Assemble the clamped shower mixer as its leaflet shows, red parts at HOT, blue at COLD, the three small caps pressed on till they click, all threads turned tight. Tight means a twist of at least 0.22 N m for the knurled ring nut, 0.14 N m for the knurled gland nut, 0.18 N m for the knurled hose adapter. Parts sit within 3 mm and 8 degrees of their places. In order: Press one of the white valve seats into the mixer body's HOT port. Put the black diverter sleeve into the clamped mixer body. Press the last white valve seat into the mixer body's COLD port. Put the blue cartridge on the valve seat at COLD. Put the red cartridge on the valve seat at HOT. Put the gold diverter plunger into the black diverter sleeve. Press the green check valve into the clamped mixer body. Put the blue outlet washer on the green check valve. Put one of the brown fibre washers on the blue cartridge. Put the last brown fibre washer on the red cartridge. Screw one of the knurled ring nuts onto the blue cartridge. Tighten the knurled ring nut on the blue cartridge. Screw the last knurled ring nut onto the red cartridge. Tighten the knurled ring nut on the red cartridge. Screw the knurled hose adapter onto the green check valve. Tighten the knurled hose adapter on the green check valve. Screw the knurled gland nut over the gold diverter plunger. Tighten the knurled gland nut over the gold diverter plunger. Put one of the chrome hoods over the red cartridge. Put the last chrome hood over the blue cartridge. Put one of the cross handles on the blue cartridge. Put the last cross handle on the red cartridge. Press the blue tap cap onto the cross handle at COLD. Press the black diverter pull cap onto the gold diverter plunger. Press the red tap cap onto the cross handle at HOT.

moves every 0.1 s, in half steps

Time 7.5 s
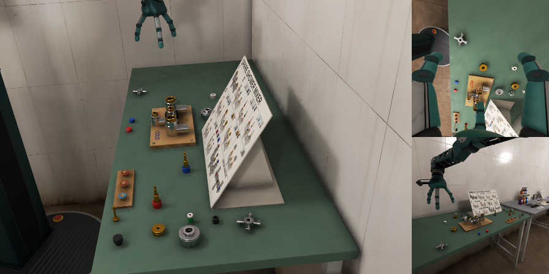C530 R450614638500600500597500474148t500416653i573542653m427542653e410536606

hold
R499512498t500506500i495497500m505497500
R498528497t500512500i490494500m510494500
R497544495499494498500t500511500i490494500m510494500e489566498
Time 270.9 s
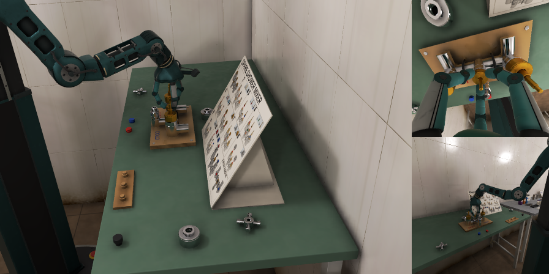C530 R465653567497600496438495421024t500479652i517510652m482511652e399599521

R499498498502500499500i478485486m521486487
Ri478485486m521486487
Ri478485486m521486487
Rt500515493i483489490m516489491
R499498498500498500500t500505498i494496497m506496497
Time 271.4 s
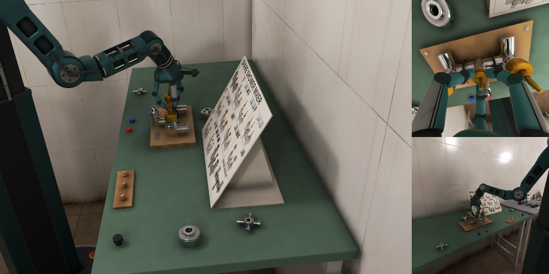C530 R464652567497600497438496421024t500479652i517510652m482511652e399599521

R499498498498496501500t500499500i501500500m499500500
R499498498500494500500t500499500
R499500498500484500500t500499500i501501500m499501500
R499500498500446500500t500498500i502501500m499501500
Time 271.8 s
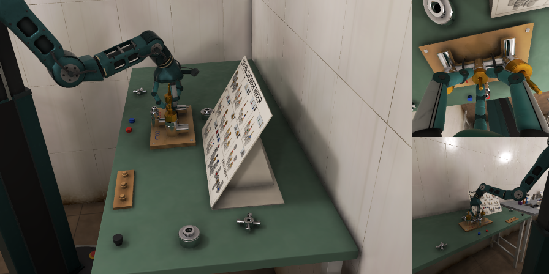C530 R464652567497600496444496417029t500476652i519511652m480512652e399599521

R499500498500406500500t500496500i503502500m497502500
R500500500500386500500m498501500
R501498502500382500500
R501498502500382500500t500500499i502501500
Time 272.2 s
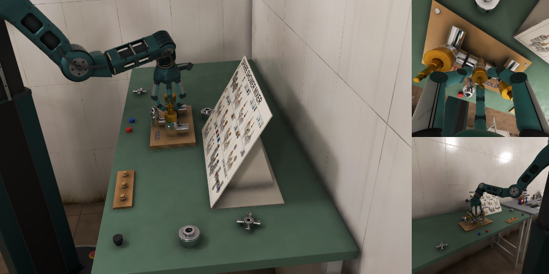C530 R464652567501600495518495402035t500473652i522512652m478513652e408594522

R502500499501382502500t500501500i502501500m499501500
R500500500501382502500t500500501i502501500
R500498500500382500500t500499500
R500498500500384500500t500499500
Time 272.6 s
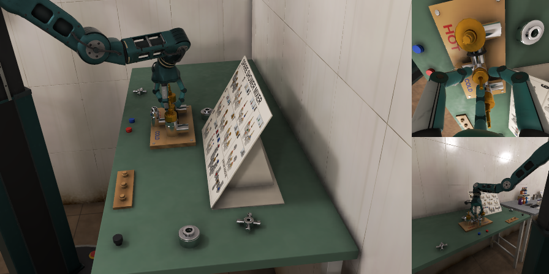C530 R464653567504600498581495442037t500473653i523513652m477513652e419584529

R501498502500384500500
R500498503498382501500
R498498501498382501500
R500498500500382500500
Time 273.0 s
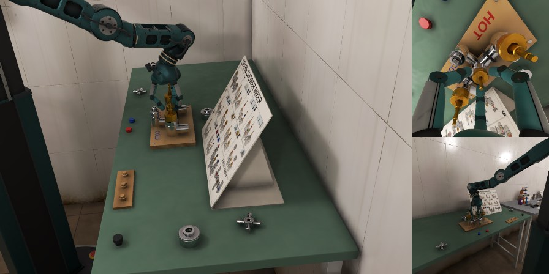C530 R464652567504600502593496536038t500472652i524514653m477514652e426571539

R500500500500382500500
R500500500499382498500
R500500500500384497500
R500500500500384497500
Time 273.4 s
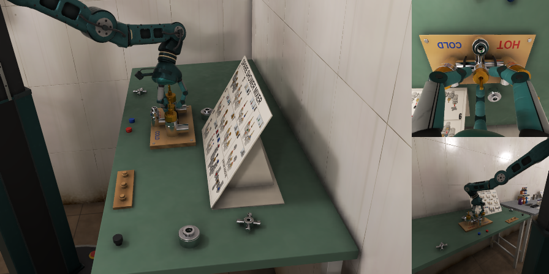C530 R464652567501600505532495594038t500472652i524514652m477514652e419576542

R498502501500382497500
R498502501500380497500
R500502500500382497500
R500500500499382498500
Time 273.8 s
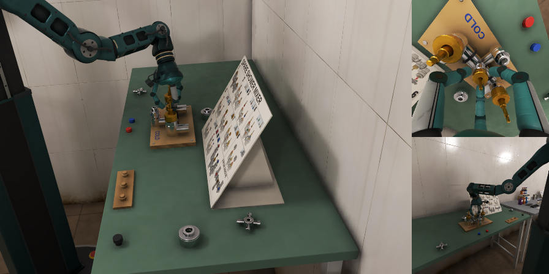C530 R464652567497600504448495585038t500472652i524514652m477514652e407589536

R500500500499382498500
R500500500502382499500
R500500500502384499500
R500500500502386499500
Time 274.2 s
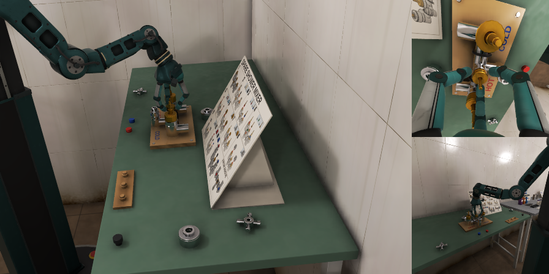C530 R464652567495600500401495514038t500472652i524514652m477514652e399597528

R500500500502392499500
R500500500502430499500
R502500499502474499500
hold
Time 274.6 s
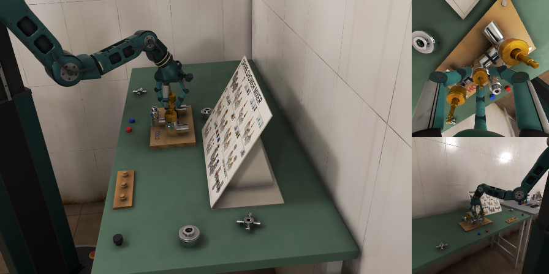C530 R465652567496600498407496463038t500472652i524514652m477514652e397599523

hold
hold
hold
R497500500
hold
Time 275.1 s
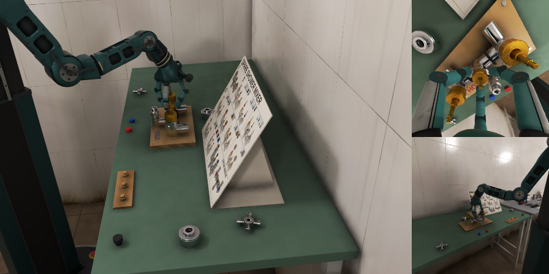C530 R464652567496600498407496463038t500472652i524514652m477514652e397599523

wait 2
Rt500505500i496497500m504498500
hold
R499500498500502500500t500505500i496497500m504498500
R499500498500506500500t500505500i495497500m504498500
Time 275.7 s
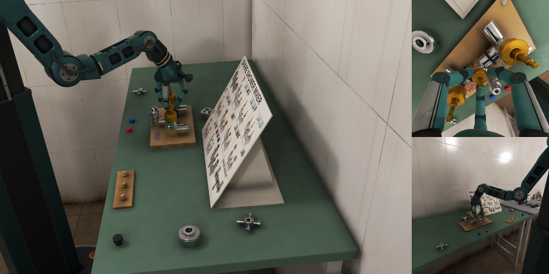C530 R464652567496600498407496463031t500476652i520512653m479512652e397599523

R500500500500506500500t500501500m504498500
R500500500500508500500i495497500m499500500
R500502500500512500500t500505498i494497497m506497497
R500502500500522500500t500514494i486492492m515491492
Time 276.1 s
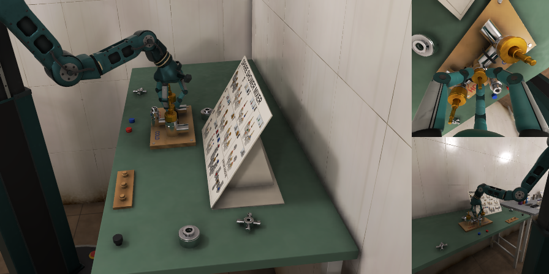C530 R464652567496600499405496470027t500477653i518510653m480511653e397599523

R500502500500558503500t500516493i483490490m518489491
R500500500500596503500m517490491
R500500500500612500500t500516493i483490490m517490490
R499500498499616498500t500518492i481489489m519488489
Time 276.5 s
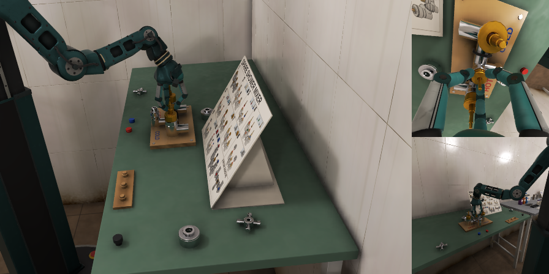C530 R464653567495600502405495529024t500478652i517510652m482510652e399596529

R499500498498616501500t500519491i479488487m522487487
R500500497498616501500t500520490i478487486m523486486
R500500497498616501500m523486486
R500500497498618501500m523486486
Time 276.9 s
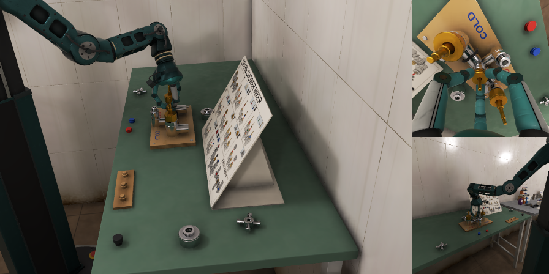C530 R464653567498600504460495592024t500479652i516509652m482510652e408587538

R500498497500618500500
R499498496501616502500
R499500496501616502500
R499498496501616502500
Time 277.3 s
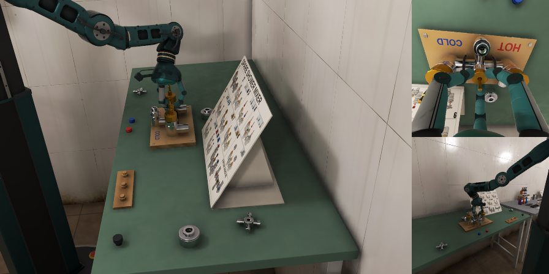C530 R464653568503600504544495590024t500479652i516510652m482510652e420575542

R498498497501618502500
R498498497501618502500m522486487
R498500497504618502500m522486487
R498500497503618500500m522486487
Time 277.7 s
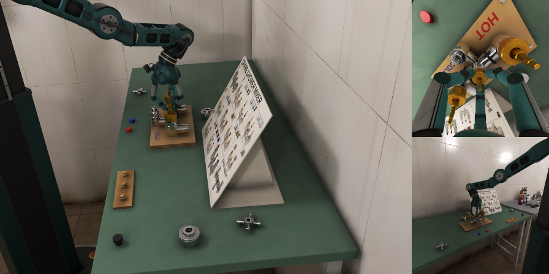C530 R465653567505600500597495524024t500479652i517510652m482510652e425572538

R498498497503616500500m522486487
R498500497503616500500i478486486m522486487
R496500498503618500500i478486486m521486487
R496500498503618498500i478486486m521486487
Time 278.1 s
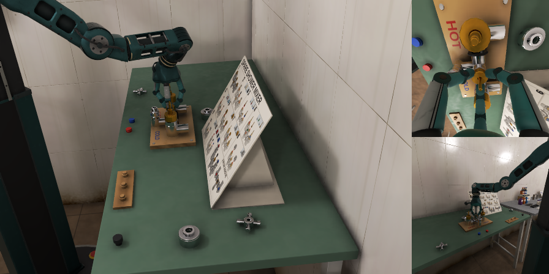C530 R465653567503600496581495442024t500479652i517510652m483510652e419584529

R496500498503618498500i478486486m521486487
R496500498502618499500i478486486m521486487
R497500500502618499500i478486486m521486487
R497500500503618498500i478486486m521486487
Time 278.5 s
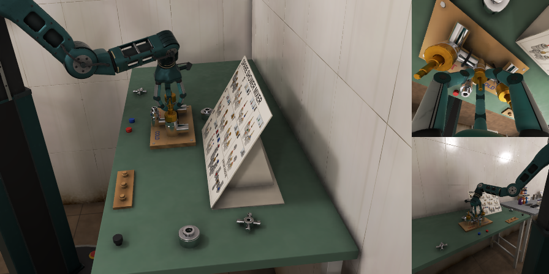C530 R464653567499600494508494401024t500478652i517510652m483510652e407594522

R497500500503618498500t500520491i478486486m521486487
R497500500500608497500i478486486m521486487
R498498501500568497500i478486486m521486487
R498498501500526497500i479486486m521486487
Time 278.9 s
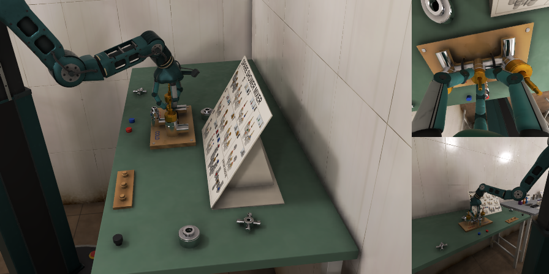C530 R464653567496600496440495420024t500478652i516509652m483510652e399599521

Ri479486486m521486487
Ri479486486m520485487
Rt500515493i484489490m516489491
R500498500502498499500t500505498i494496497m506496497
